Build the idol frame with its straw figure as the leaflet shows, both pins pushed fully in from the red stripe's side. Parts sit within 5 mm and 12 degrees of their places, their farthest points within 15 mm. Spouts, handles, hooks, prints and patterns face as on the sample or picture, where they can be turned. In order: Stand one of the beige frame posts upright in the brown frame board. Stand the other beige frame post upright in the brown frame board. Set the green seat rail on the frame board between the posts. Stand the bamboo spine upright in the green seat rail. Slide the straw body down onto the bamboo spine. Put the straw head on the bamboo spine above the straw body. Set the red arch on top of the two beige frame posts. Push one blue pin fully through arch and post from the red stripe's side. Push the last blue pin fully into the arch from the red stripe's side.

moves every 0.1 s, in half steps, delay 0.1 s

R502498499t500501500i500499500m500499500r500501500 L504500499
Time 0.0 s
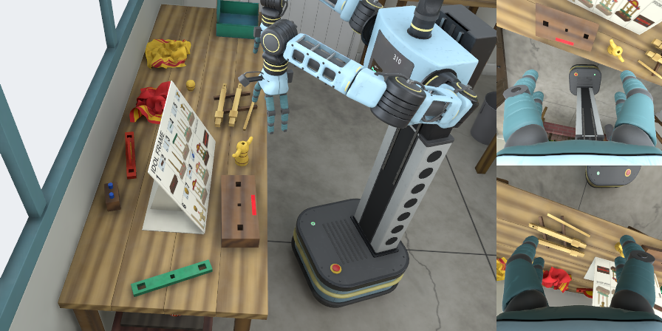C546 R532709581500600500530500405111t519434631i519566631m481566631r481434631e568665648 L528688485500600500470500595112t519566631i519434631m481434631r481566631e594646447

R500502500500498500500t500512500i500488500m500488500r500512500
R494510502500492503500
R481532505498476504500t500511500i500489500m500489500r500511500 L502498499
R465558510496456508500t500510499i500490499m500490499r500510499
R451584516496438508500t500511500i500490500m500490500r500510500
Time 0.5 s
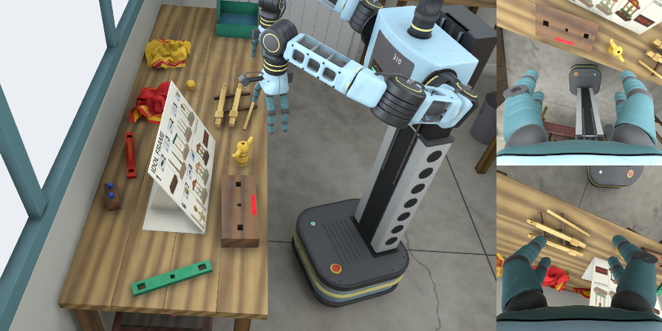C546 R529713582499600499538500407090t519447631i519554632m481554632r481446632e568666648 L528688485500600500470500595112t519566631i519434631m481434631r481566631e594646447

R443604522495426509500t500511500i500489500m500489500r500511500
R440614525496420508500t500512500i500489500m500489500r500511500
R442618526498418507500t500512500i500489500m500489500r500511500
R448610524498418507500t500512500i500489500m500489500r500511500
R453600522498420507500t500510500i500489500m500489500r500511500
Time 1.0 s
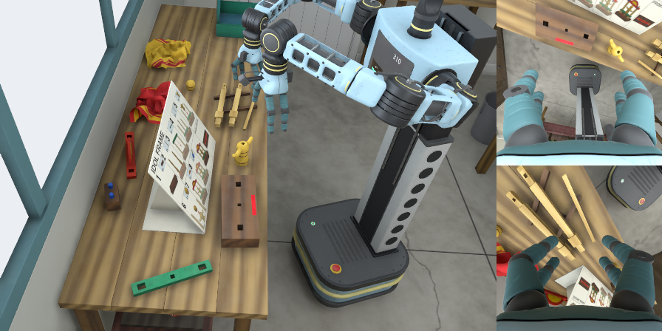C546 R516736587497600494582499442057t519465631i519539631m481539631r481461631e568672648 L528688485500600500470500595112t519566631i519434631m481434631r481566631e594646447

R463588517499428506500t500505500i500490500m500490500r500510500
R470578514499440506500t500503500i500495500m500495500r500505500e479516481
R479562509500458503500t500502499i500497499m500497499r500503499e479508481
R488546504500476503500t500508499i500490498m500490498r500510498e486508486
R494528502500488503500t500501500i500498500m500498500r500502500
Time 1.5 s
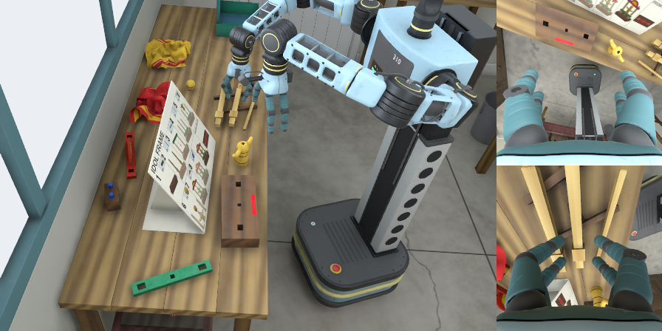C546 R508754590498600492599501485039t519473631i519528631m481528631r481472631e564676644 L528688485500600500470500595112t519566631i519434631m481434631r481566631e594646447

R500514500
hold
Rt500498500i500502500m500502500r500498500
hold
hold
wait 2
